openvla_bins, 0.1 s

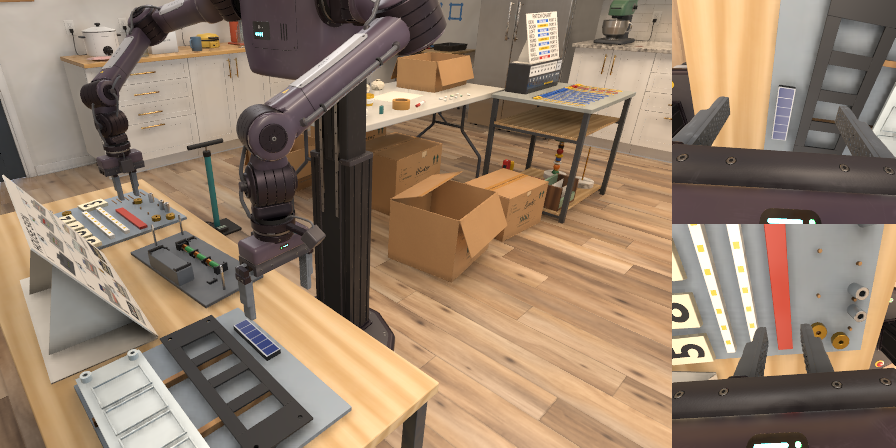R -605 -88 1329, 2 89 45, 70 -33 63, 33. L -97 122 778, 1 89 45, -71 33 -63, 110. Base. Camera 618, -1 -89 -46

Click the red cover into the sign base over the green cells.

121 132 137 128 129 129 77 128 128 128 128 128 128 255 128 128 128
